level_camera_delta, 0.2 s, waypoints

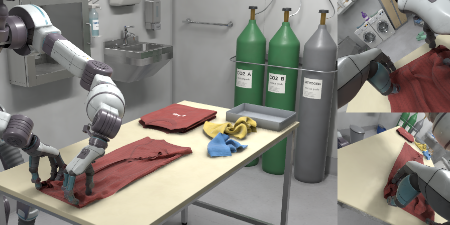R -436 734 1572, 0 100 -1, 59 1 81, 50, tips 22 23 153, 30 93 155, 6 94 154. L -296 734 1464, 0 100 1, 59 -1 80, 50, tips 21 -23 153, 30 -93 154, 5 -93 154. Base. Camera 764, 0 29 96, 100 0 0

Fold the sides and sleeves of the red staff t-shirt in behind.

R500498500500500500501t500499500i500500500m500500500 L499497500500500500501t500500500i500500500m500500500
